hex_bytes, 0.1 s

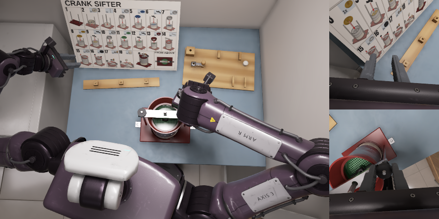R 76 888 207, 0 100 0, 87 0 -49, 29. L -349 984 435, 52 78 36, 57 0 -82, 29. Base. Camera 1109, 0 97 24, 100 0 0

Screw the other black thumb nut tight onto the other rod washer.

8008008007FE7FFAD6FFF800800800800800800BBE800800800
